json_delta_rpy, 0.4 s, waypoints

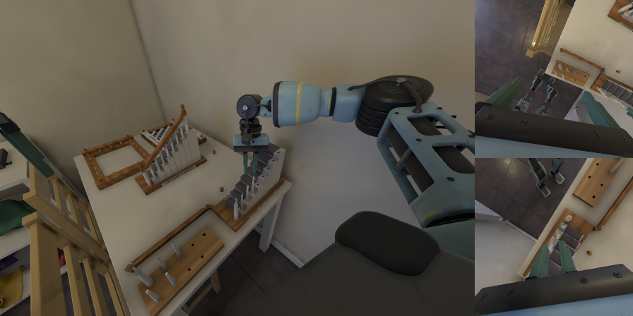R 510 -283 237, -23 11 -97, 47 88 -1, 19. L 439 175 451, 0 0 -100, 47 -88 0, 110. Base. Head -29 38. Camera 174 -43 607, 69 -39 -62, -49 -87 0

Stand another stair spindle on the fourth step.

{"right": {"position": {"x": -13.4, "y": 90.7, "z": 6.9}, "grip": 0.24}, "left": {"position": {"x": 0.3, "y": 0.3, "z": -0.4}}, "base": {"forward": 0.0, "left": 0.1, "turn_left": 0.0}}
